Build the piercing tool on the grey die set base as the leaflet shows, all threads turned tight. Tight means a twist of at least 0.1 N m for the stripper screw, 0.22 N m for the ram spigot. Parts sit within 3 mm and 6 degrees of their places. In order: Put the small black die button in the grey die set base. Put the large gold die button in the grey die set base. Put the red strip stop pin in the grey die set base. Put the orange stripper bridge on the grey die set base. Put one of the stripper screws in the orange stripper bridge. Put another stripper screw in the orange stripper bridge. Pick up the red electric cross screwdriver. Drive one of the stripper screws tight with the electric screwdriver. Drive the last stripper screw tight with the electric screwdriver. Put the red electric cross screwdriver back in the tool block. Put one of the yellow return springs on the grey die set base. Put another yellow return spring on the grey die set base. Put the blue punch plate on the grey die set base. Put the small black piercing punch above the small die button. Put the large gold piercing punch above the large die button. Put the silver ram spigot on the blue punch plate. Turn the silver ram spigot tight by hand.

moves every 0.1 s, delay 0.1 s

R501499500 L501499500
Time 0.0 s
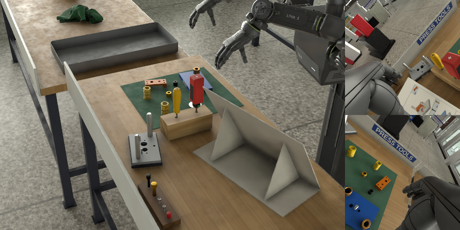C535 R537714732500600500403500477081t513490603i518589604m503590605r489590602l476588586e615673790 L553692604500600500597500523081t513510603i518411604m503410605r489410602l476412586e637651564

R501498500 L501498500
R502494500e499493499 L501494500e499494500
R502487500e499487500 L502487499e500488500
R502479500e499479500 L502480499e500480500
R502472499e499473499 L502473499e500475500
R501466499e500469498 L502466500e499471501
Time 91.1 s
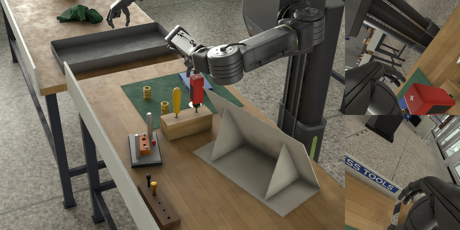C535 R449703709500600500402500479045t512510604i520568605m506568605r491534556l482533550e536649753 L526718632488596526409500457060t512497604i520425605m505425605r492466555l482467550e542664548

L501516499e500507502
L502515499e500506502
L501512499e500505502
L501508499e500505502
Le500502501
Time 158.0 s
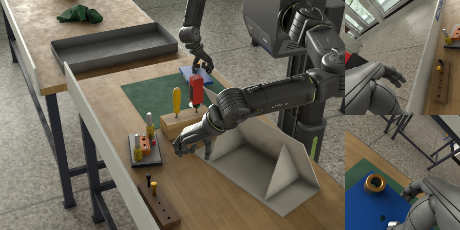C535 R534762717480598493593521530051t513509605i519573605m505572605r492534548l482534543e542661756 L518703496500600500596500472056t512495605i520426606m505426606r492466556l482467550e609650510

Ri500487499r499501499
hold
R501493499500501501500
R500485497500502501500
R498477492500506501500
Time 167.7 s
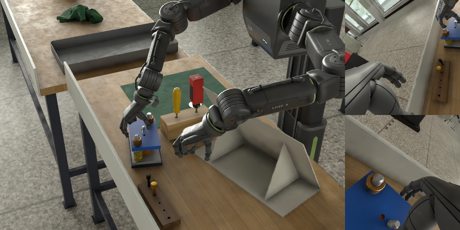C535 R472753593522597502404522482066t512501605i520579605m505579605r491535551l482533547e506677665 L518703496500600500596500472056t512495605i520426606m505426606r492466556l482467550e609650510

R501478501r500500504 L496487508500494500500t500498500i500501500m500503500
R500464503r500500502 L491492514500489500500t500493500i500507500m500509500
R499454509500500501500l500500501 L487502521499484501500t500489500i500511500m500512500
R496450524e486469529 L484513526499479501500t500489500i500511500m500512500
R494453540500500502500 L481520529500476501500t500490500m500506500
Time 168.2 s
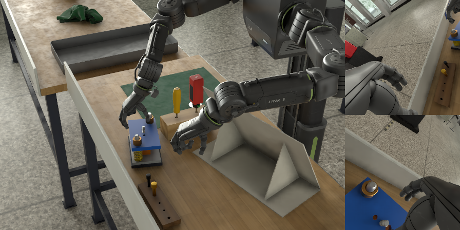C535 R472742594522598502404522482064t513501605i520577605m505578606r492534555l482533550e503673668 L515701500500600500599500484039t513487605i520434606m505436606r492466556l482467550e610650510

R491459554500500503500 L480524531500475501500t500497500i500506500m500504500e482495501
R490464562499499503500 L479526532500475501500t500497500e475494501
R489467566500499503500 L479526532500474502500t500496499i499504499m500504499e471495502
R489469568500499503500 L479527532500474502500t500498500i500501500m500500499e466499503
R489470568500500503500 L480529531500474502500e463504504
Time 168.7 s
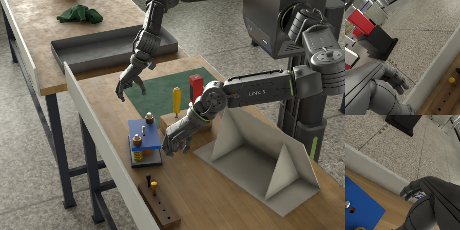C535 R468727614517598501403517481064t513501605i520577605m505578606r492534555l482533550e499662689 L506712511500600500598500518024t513479604i520443605m505443605r492466556l482467550e603648510

R489471568500500503500 L479530531500474502500i500499500e459506506
R489473568500500503500 L479530531500474502500
R489475569500499503500 L479531531500474501500
R488476570500499503500 L479532531499474501500
R488476570500499503500 L479533531499473501500
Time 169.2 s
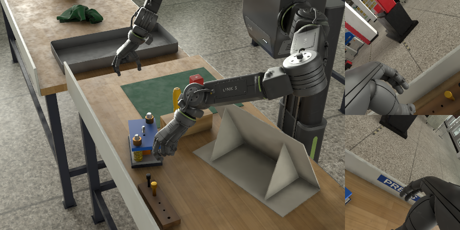C535 R463716641513599501403513481064t513501605i520577605m505578606r492534555l482533550e503655714 L498724523499600500586501551025t513480605i520442605m505442605r492466556l482467550e588651513

R488477569500500503500 L479534531499473501500
R489478569500500503500e532492548 L479534531499474501500
R489480569500500503500e533494544 L480535531499474501500
R489481569500499504500e535495541 L481535530499475501500
R489482570500499504500e535498537 L483537526499478501500
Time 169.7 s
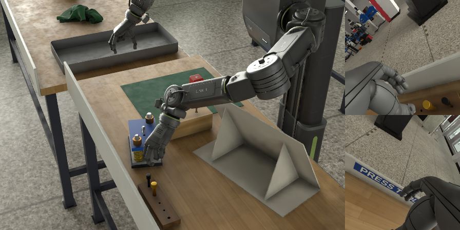C535 R457708668508600500402508480064t513501605i520577605m505578606r492534555l482533550e515652735 L489738534499600498563502578025t513480605i520442605m505442605r492466556l482467550e567659522

R488483570500500504500e535499533 L486537521500482501500
R489485569500500504500 L491534514500488501500
R489487567500500504500 L496529508500493501500
R490489560 L499519503
R492493552500500503500 L501510501
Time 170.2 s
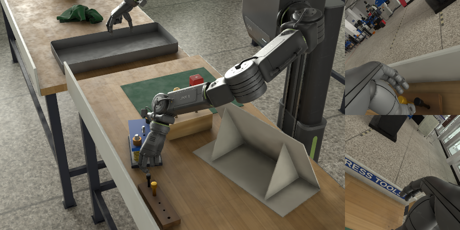C535 R452702695503600500402503479064t513501605i520577605m505578606r492534555l482533550e529652749 L484751541499600498546503589025t513480605i520442605m505442605r492466556l482467550e555669533

R494500540
R496506528500500502500
R498506516
hold
R501501502
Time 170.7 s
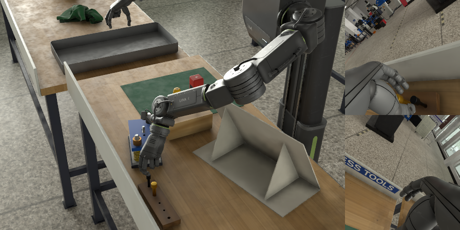C535 R449702708501600499402501479064t513501605i520577605m505578606r492534555l482533550e536653753 L484753542499600498545503589025t513480605i520442605m505442605r492466556l482467550e554671534

hold
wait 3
R502499498
R502499497 L502500498
hold
hold
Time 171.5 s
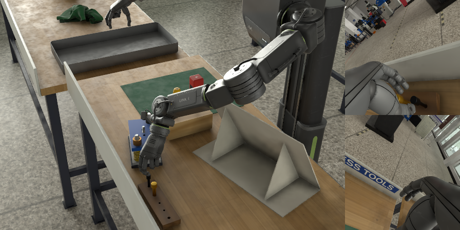C535 R449703709500600500402500479064t513501605i520577605m505578606r492534555l482533550e536653753 L484753541499600497545503589025t513480605i520442605m505442605r492466556l482467550e554671534

hold
hold
L501505499e496501504
L501510499
L501513499
R501499499 L501514500
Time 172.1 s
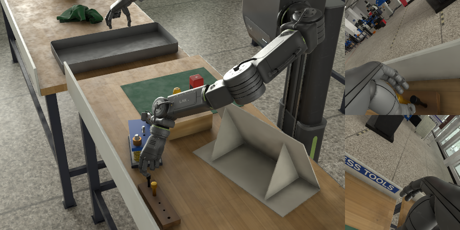C535 R449703709500600500402500479064t513501605i520577605m505578606r492534555l482533550e536653753 L484754541499600497545503589025t513480605i520442605m505442605r492466556l482467550e554671535

L501513500
L501511499
hold
L502504499
hold
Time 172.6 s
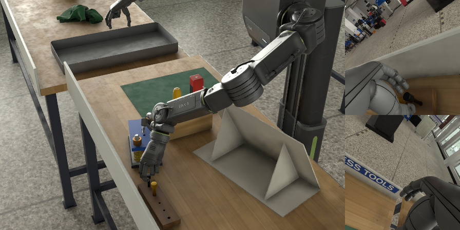C535 R449703708500600500402500479064t513501605i520577605m505578606r492534555l482533550e536653753 L484759541499600497545503589025t513480605i520442605m505442605r492466556l482467550e553674536

L501500500t500496500i500503500m500502500
Lt500494500i500505500m500505500
Lt500494500i500505500
Lt500494500i500505500m500505500
Lt500494500i500505500m500505500
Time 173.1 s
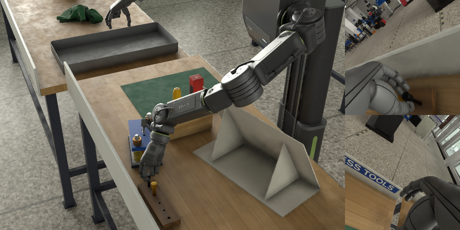C535 R449703708500600500402500479064t513501605i520577605m505578606r492534555l482533550e536653753 L484760541499600497545503589016t513475605i520446605m505446605r492466556l482467550e553674537

Lt500494500i500505500m500505500
Lt500499499i500501500m500505500
Lt500495498i500502499m500501499
L502499499t501492498i499503499m500501499r500500498l500500499
L502493499t501492498l500500498
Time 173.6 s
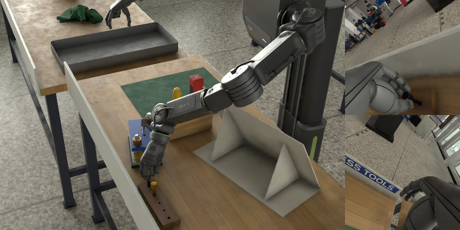C535 R449703709500600500402500479064t513501605i520577605m505578606r492534555l482533550e536653753 L484760541499600497545503589010t512472605i520449606m505450606r492466556l482467550e553674537

L502484499r500500497
L501475500l500500498
L501467502500501500500e503480491
L500459510500505500500t501495499i499504499m500503499r500499498l500499498e500475492
L499454521500509500500
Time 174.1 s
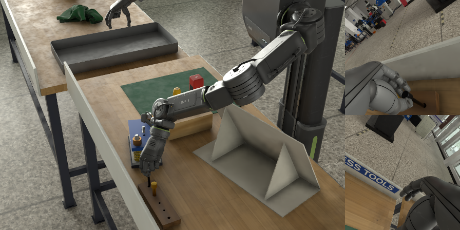C535 R449703708500600500402500479064t513501605i520577605m505578606r492534555l482533550e536653753 L484754541498600498545503589009t512470605i520448606m506449605r492466552l482467547e554671534

L497456536500515500500
L496460549500520500500
L495465557500524500500e489482508
L494468560500525500500e487482511
L494471561501525499500e486483513
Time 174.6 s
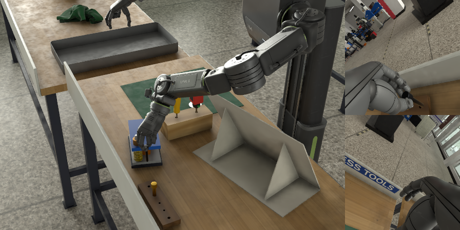C535 R449703708500600500402500479064t513501605i520577605m505578606r492534555l482533550e536653753 L482737555498600498562503578009t513471605i520449606m506450605r492465551l482466546e553662533

L494473561501525499500e485486516
L495478560501525499500e484489518
L495485557501524500500e485492518
L497501548501521500500
L497514536501516500500
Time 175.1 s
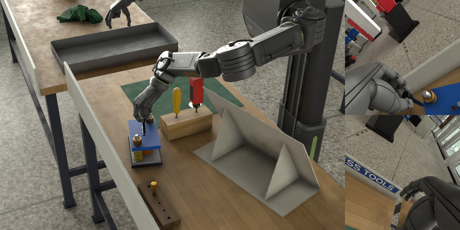C535 R449703708500600500402500479064t513501605i520577605m505578606r492534555l482533550e536652753 L479728579498600499585502553009t513471605i520449606m506450605r492465551l482466546e547656539

L499524522
L500525511
L501518503
L502509500500501501500
hold
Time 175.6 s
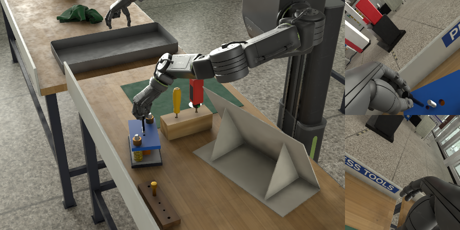C535 R449703708500600500402500479064t513501605i520577605m505578606r492534555l482533550e536653753 L478735589498600499591502540009t513471605i520449606m506450605r492465551l482466546e544661544

hold
hold
L501502499
L501505500
L501507500
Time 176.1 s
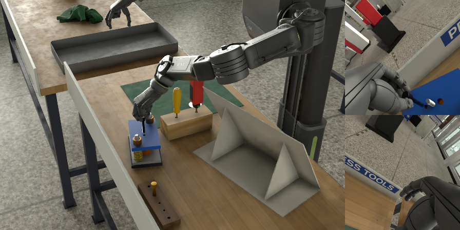C535 R449703709500600500402500479064t513501605i520577605m505578606r492534555l482533550e536653753 L478736589498600499592502540009t513471605i520449606m506450605r492465551l482466546e544661544

L502508500
L502507499
L502506499t500494498i500503499
L502505499
L501504499
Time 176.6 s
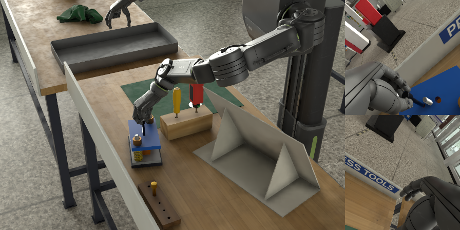C535 R449703708500600500402500479064t513501605i520577605m505578606r492534555l482533550e536653753 L478739589498600499592502540009t512471605i520449606m506450605r492465551l482466546e544663544

L501504499
L501503499
hold
R502499499 L502501500
hold
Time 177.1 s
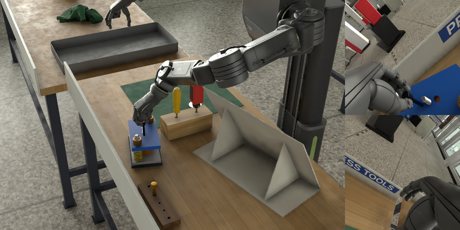C535 R449703709500600500402500479064t513501605i520577605m505578606r492534555l482533550e536653753 L478741589498600499592502540009t512471605i520449606m506450605r492465551l482466546e544665545

hold
hold
L501504499e499500502
L502510498e498503504
L502514498
L503515498
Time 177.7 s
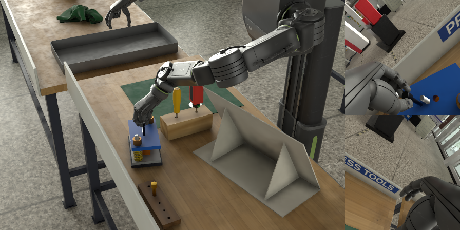C535 R449703708500600500402500479064t513501605i520577605m505578606r492534555l482533550e536653753 L478742589498600499592502540009t512471605i520449606m506450605r492465551l482466546e544665545

L502514499
L502513499
L501512499
L502512499
L502510499
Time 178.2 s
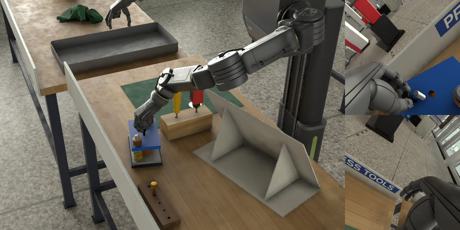C535 R449703708500600500402500479064t513501605i520577605m505578606r492534555l482533550e536653753 L478748589498600499592502540009t512471605i520449606m506450605r492465551l482466546e544668546

L502509499t501496499m499502499
Lt500499500i500501500m500501500
Lt500501500i500499500m500499500
L501501500t500501500i500498500m501498500
Lt500502500i500498500m500498500
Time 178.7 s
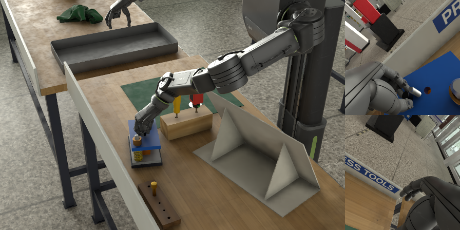C535 R449703708500600500402500479064t513501605i520577605m505578606r492534555l482533550e536653753 L479752589498600499592502540010t512472605i520449606m505449606r492465551l482466546e544671547

Lt500502500i500497500m500497500
Lt500505500i500496500m500496500r500500501l500500501
Li500498500m500498500r500500502
Lt500502500r500501503l500500501
Ll500500501
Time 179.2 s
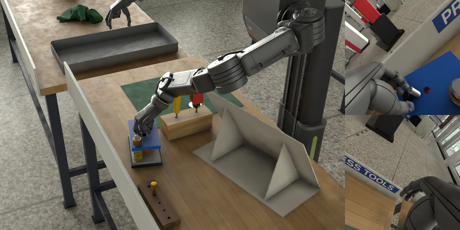C535 R449703708500600500402500479064t513501605i520577605m505578606r492534555l482533550e536653753 L479752589498600499592502540019t512476605i520444606m506445605r492465552l482466547e544671547

L501497499r500501503l501501503
L502489499
L502479499t500501500m500499500
L502464499t500505500i500496500m500495500e500476492
L502455495500499500500
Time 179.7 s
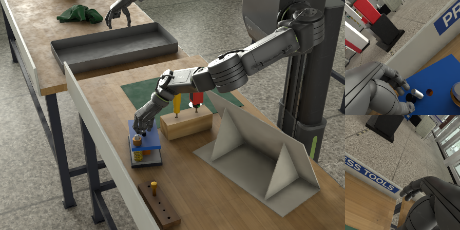C535 R449703708500600500402500479064t513501605i520577605m505578606r492534555l482533550e536653753 L479748589498600499592502540020t512477605i520444606m506444605r492467556l483467550e544669546

L504456481500495500500
L508465463500490500500
L511481446500486500500e521486471
L512494435500484500500e523492471
Re498499499 L513506431500483500500e524498473
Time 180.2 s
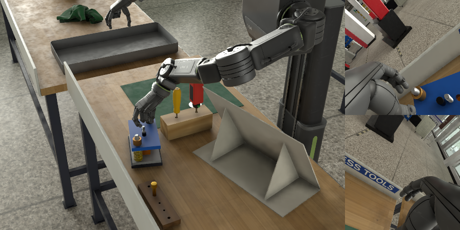C535 R449703709500600500402500479064t513501605i520577605m505578606r492534555l482533550e536653753 L481735578497600499587503549029t512482605i520440606m506440605r492467556l483467550e548660539

L513511430500482500500e525503475
L513515430499482500500e523506479
L514518431499482500500e523509481
L514520432499483500500e519509485
L513521436500484500500
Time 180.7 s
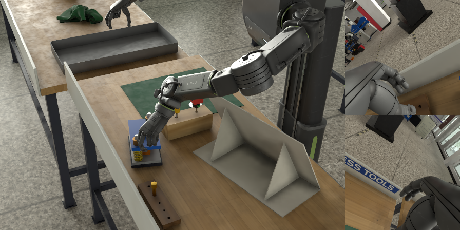C535 R449703708500600500402500479064t513501605i520577605m505578606r492534555l482533550e536652753 L485740550498600498573503568029t512482605i520440606m506440605r492467556l483467550e558661529

L511524445500486500500
L509527456499489500500
L506527471499493500500
L504525484
L503517493
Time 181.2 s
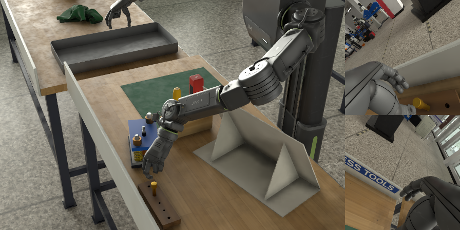C535 R449703708500600500402500479064t513501605i520577605m505578606r492534555l482533550e536652753 L489750532499600498561503579029t512482605i520440606m506440605r492467556l483467550e563665525

hold
hold
hold
hold
L501505501
L501510502500499501500
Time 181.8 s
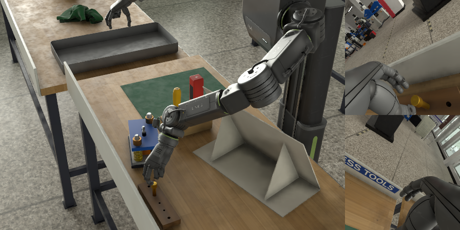C535 R449703708500600500402500479064t513501605i520577605m505578606r492534555l482533550e536652753 L489753531499600497561503580029t512482605i520440606m506440605r492467556l483467550e563668526

L501513503
L501513502
L501512501e494506506
L501511500
hold
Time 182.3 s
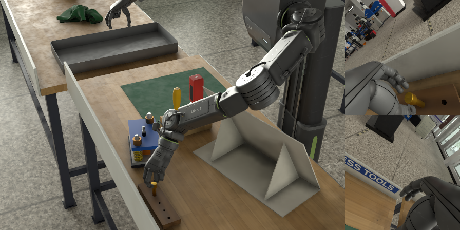C535 R449703708500600500402500479064t513501605i520577605m505578606r492534555l482533550e536652753 L489758531498600497560503580029t512482605i520440606m506440605r492467556l483467550e562671527

hold
hold
L501500500t501493500i500505500m500503500
Lt501491500i500507500m500506500
Lt500491499i500507499
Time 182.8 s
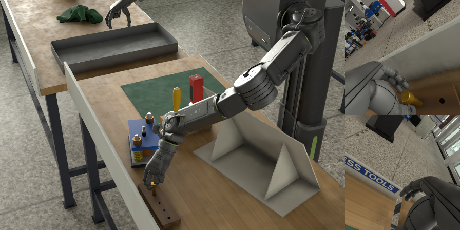C535 R449703708500600500402500479064t513501605i520577605m505578606r492534555l482533550e536653753 L489760531498600497560503580027t512480605i520441606m506441605r492467556l483467550e561672528

Lt500493499i499508499m500506499
Li499507500m500506500
Lt500497499i499501499m500501499
L502498500t501494498i500501499m499501499r500499498l500500499
L502493500t501493498r500500498l500500498
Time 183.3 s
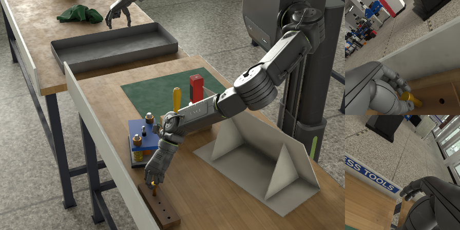C535 R449703708500600500402500479064t513501605i520577605m505578606r492534555l482533550e536653753 L489759531498600497560503580014t512474605i520449606m506447606r492467556l483467550e561672528

L501485500r500500497
L501475500t500495499l500500498
L501468502500501500500
L499461512500505500500e503478493
L497458525501510500500i499503499r499499499l500499499e500475495
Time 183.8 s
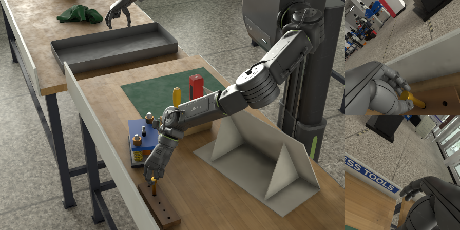C535 R449703708500600500402500479064t513501605i520577605m505578606r492534555l482533550e536653753 L489754532498600497560503580013t512473605i521448606m505446605r492467552l482467547e563668526

L494460541501517500500
L493464552500521499500
L491468559500524499500
L491471562500525500500e484484511
L490474563501525500500
